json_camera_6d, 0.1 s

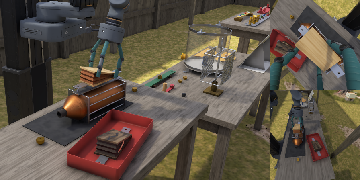R -136 -65 1282, -25 95 16, -79 -30 53, 110. Base. Camera 638, 6 -91 -40
{"arm": {"position": [-0.136, -0.065, 1.282], "rotation": [-0.555, -0.005, -0.832, -0.793, -0.297, 0.531], "gripper": 0.110}, "base": [0.000, 0.000, 0.000]}

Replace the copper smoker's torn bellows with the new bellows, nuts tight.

{"arm": {"position": [-0.137, -0.064, 1.282], "rotation": [-0.555, -0.006, -0.832, -0.793, -0.298, 0.531], "gripper": 0.101}, "base": [0.000, 0.000, 0.000]}
